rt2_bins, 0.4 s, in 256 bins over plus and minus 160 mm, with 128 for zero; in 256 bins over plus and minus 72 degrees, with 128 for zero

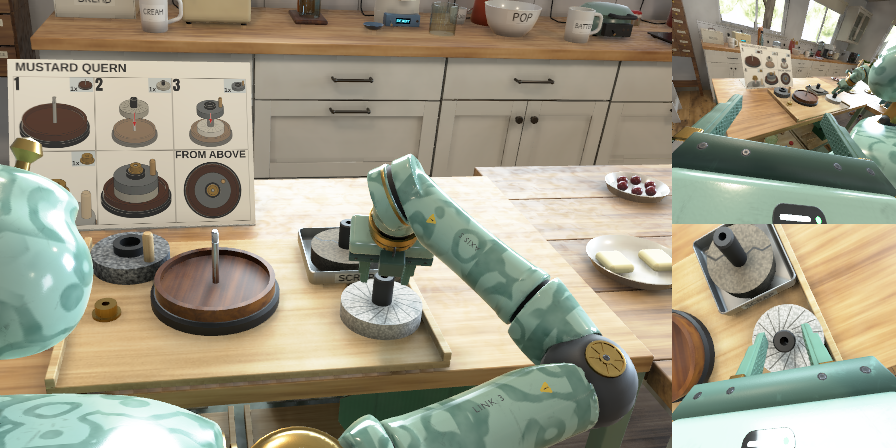R 569 -435 942, 50 -12 -86, -23 -97 0, 48. L 243 293 1133, 83 -55 -7, -55 -83 -4, 110. Base. Camera -244 -167 1457, 87 -20 -46, -20 -98 6

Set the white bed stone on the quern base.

0 128 128 112 128 128 128 144 128 128 128 128 128 128 0 128 128 128
